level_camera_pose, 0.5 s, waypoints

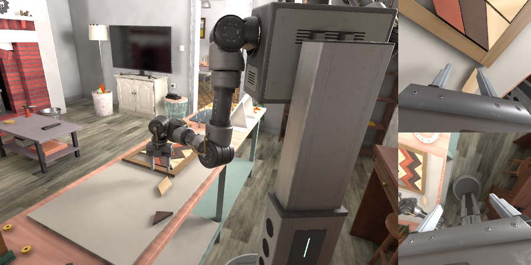R 352 70 1048, 0 100 0, 100 0 9, 110. L -156 557 925, 0 100 1, 99 0 -12, 59. Base. Camera 621, 1 38 93, 100 -4 0
R588517512500600500600500509110 L461639481500600501599500488059 B500500500

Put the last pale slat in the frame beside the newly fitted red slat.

R588518512500600500600500509110 L468642464500600500594500465059
